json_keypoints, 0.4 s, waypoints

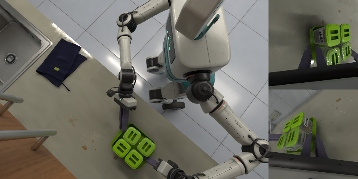R 384 364 58, 14 85 -51, 50 -50 -71, 13. L 278 518 56, 53 -27 -80, 58 -58 58, 15. Camera 332 368 970, -2 -20 -98, -100 7 0
{"right": {"points": [367.2, 262.0, 118.6, 375.9, 372.3, 69.4, 392.2, 356.0, 46.5]}, "left": {"points": [214.1, 550.7, 152.4, 287.7, 508.2, 65.9, 267.7, 528.1, 46.0]}}

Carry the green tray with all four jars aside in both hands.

{"right": {"points": [465.9, 136.6, 150.0, 477.6, 244.0, 96.9, 487.8, 234.1, 82.8]}, "left": {"points": [314.0, 426.3, 184.4, 383.0, 387.7, 93.5, 371.1, 399.5, 81.7]}}
